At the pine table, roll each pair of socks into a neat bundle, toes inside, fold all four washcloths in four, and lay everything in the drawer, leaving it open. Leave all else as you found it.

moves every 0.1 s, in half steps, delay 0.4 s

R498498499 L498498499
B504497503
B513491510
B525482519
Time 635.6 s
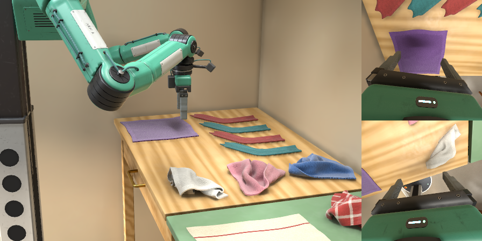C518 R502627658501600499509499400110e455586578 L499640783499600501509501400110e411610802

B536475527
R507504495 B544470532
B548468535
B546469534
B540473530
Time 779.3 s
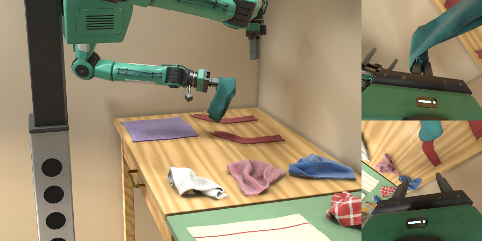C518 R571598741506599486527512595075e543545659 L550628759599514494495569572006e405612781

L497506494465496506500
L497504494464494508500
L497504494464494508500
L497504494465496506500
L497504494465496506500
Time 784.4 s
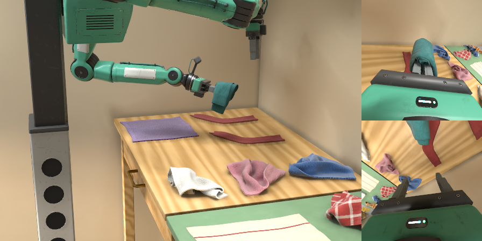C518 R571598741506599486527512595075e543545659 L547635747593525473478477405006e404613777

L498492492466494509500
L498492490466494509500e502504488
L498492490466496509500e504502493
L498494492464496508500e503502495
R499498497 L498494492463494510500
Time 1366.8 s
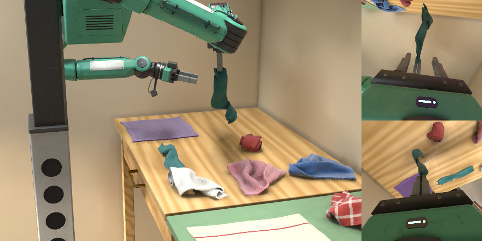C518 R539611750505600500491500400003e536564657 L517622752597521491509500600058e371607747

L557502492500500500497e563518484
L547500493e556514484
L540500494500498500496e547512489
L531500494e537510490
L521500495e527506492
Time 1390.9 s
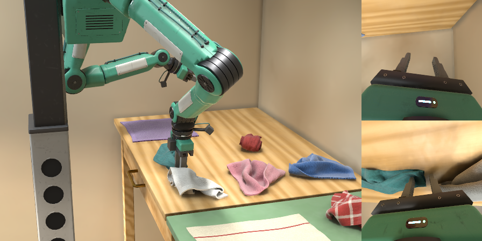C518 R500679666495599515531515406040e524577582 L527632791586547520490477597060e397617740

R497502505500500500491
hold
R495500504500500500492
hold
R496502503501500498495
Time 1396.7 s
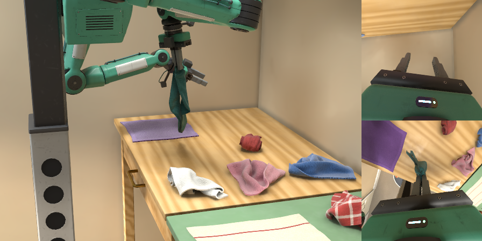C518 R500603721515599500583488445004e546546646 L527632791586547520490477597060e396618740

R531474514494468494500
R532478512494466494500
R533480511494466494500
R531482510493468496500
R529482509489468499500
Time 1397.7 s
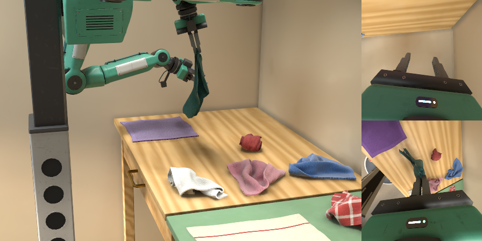C518 R518589730525597498596475509004e549526650 L527632791586547520490477597060e397618740

R533484511489468499500
R533486511488468501500
R534486509488468501500
R534486509489468499500
R534486509488468498500
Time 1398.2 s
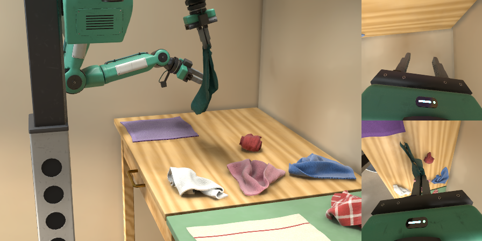C518 R526586733527596495590476537004e548520651 L527632791586547520490477597060e396617740

R534488509488468498500
R536490510489468499500
R538490509488468501500
R536490508487468500500
R536492508488468498500
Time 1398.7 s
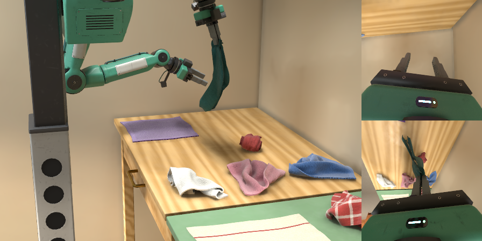C518 R537583737530595492573482566004e548516653 L527632791586547520490477597060e396617740

R536492508489468499500
R538492509489468499500
R538494509489468499500
R538496509488468501500
R536496508488470501500
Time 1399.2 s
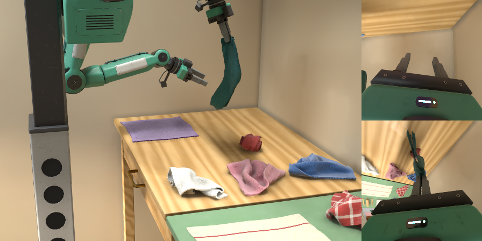C518 R547581740533594491550491586004e547513655 L527632791586547520490477597060e396617740

R523496503494480499500
hold
hold
hold
hold
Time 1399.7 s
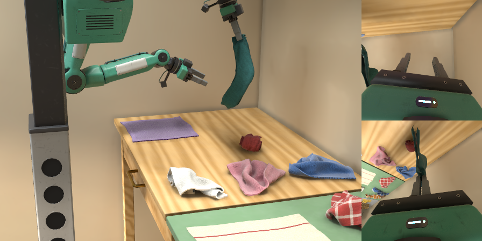C518 R557580743536593491526500597004e546512657 L527632791586547520490477597060e396617740

hold
R503558520e491530529
R505590532
R496490486
R483382439
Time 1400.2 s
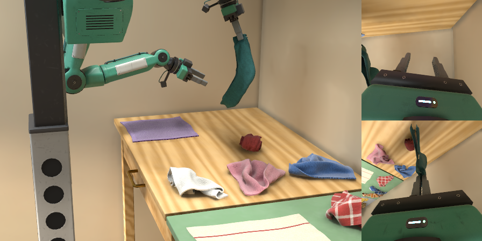C518 R557580743537593491525499597004e546512657 L527632791586547520490477597060e396617740

R494466477e505478482
R510598541
R507562538
R495450493
R491426470
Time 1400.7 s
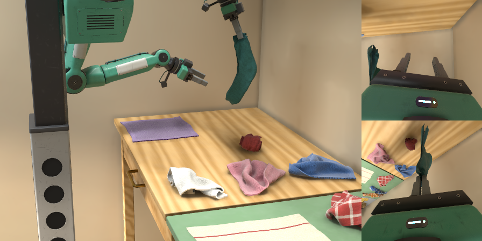C518 R557577740537592492525498597004e547510654 L528632792586547520490477597060e396617740

R490468476
R496494491
hold
hold
hold
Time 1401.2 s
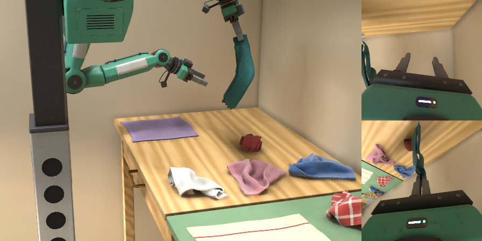C518 R557580742537593491525499597004e546511656 L527632791586547520490477597060e396617740

L497496494500502500503
L485490472497506501500
L475486453494510503500
L471486444493514505500
L473486445494514503503
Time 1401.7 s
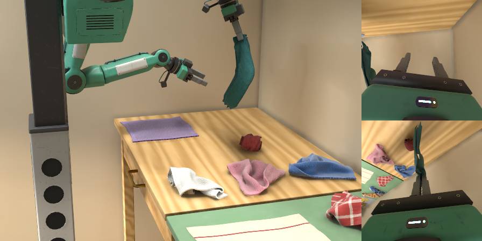C518 R557580743537593491525500597004e546512657 L527632791586547520490477597063e396617740

L476490447491514504500
L480490449491514504500e477492517
L483488450491514504500e482494522
L488490455491514504504e490496519
L493492458491516504500e498500517
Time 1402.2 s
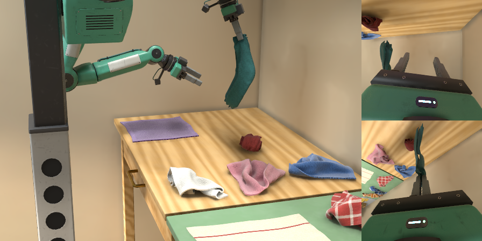C518 R557580743537593491525499597004e546512657 L521629778586551507502484599066e388615740

L499492459494514503500e504502518
L505494462494510503500e510504510
L505494464496508503500
L507494465496506503500
L509494466496504503500
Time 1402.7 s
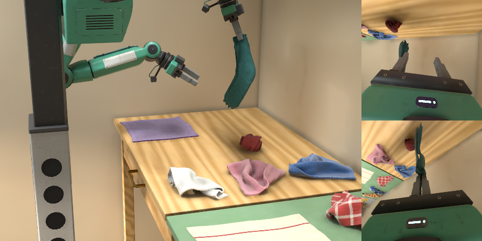C518 R557580743537593491525499597004e546512657 L519627766584554492515492598070e385614744

L508496468496504503500
L508496468496506503500
L507496470496506503500
L508496472497504501500
L510496473497504501500
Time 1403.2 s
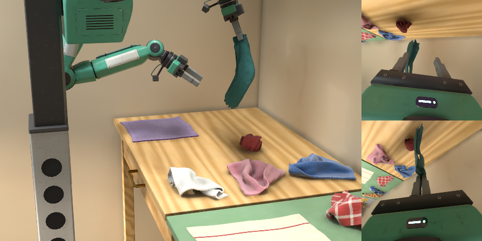C518 R557580743537593491525499597004e546512657 L521626758582556486520496598070e387615743

L509498475498506504500
L504498484
L501498494
hold
hold
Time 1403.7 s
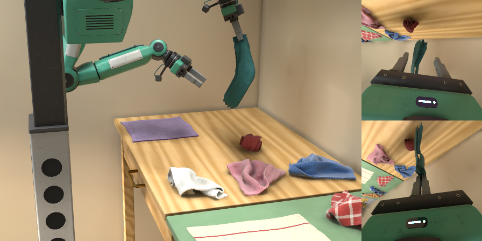C518 R557580743537593491525499597004e546512657 L524625751580557480525499597070e391616741

hold
hold
hold
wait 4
L514506499498500499500
L531514501e532510508
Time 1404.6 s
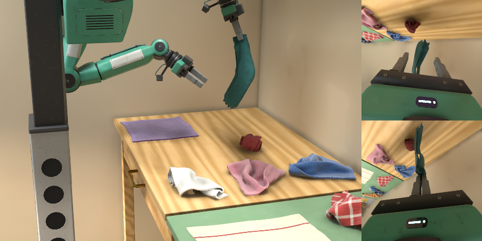C518 R557580743537593491525499597004e546512657 L524625750579558479526499597070e392616741

L538516500e538510509
L537518499e538508505
L535518498e536508501
L534518495500498500500e536508501
L534518495e537506499
L534518495500500500496
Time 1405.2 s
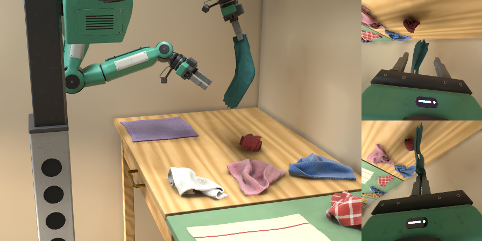C518 R557580743537593491525499597004e546512657 L530628751579557479526500597070e397618742

L533520493
L532520492500500500497
L532522492
L532522490500500500497
L530522486
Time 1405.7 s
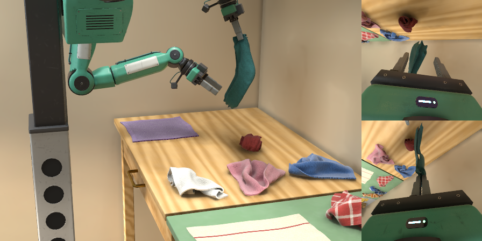C518 R557580743537593491525499597004e546512657 L541634750579557479525500597066e408620742

L527520487
L516512491
L505502496
hold
hold
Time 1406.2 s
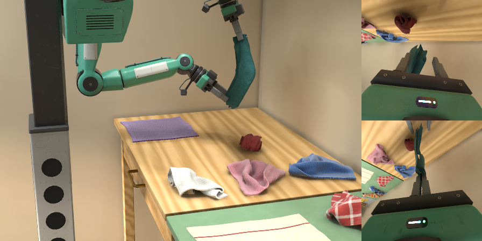C518 R557580743537593491525499597004e546512657 L550641748579557479526501597060e416620740

hold
hold
hold
hold
L498498499501500498492
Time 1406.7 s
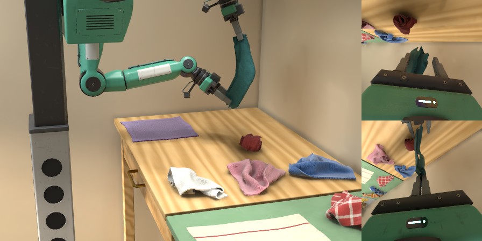C518 R557580743537593491525499597004e546512657 L551642747579557479526501597060e416620740

hold
L499498497500500500492
L499498497
L499498497500500500492
hold
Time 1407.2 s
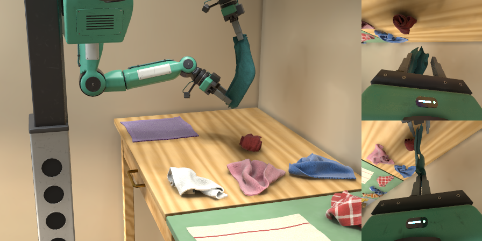C518 R557580743537593491525499597004e546512657 L551642748579557479526500597052e416620740

L496498498500500500492
hold
L498498499500500500492
hold
hold
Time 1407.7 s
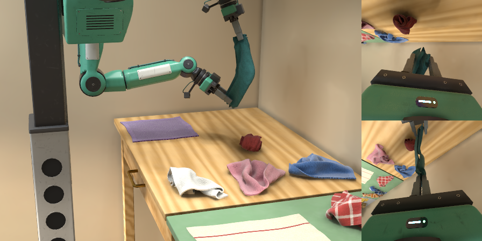C518 R557580743537593491525499597004e546512657 L551642747579557479526500597028e416620740

L499498497500500500492
hold
L498498499500500500497
hold
hold
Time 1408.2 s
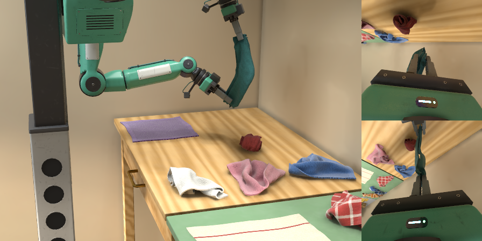C518 R557580743537593491525499597004e546512657 L551642747579557479526501597012e416620740

hold
L497498496501500498497
hold
L499498497500500500497
hold
hold
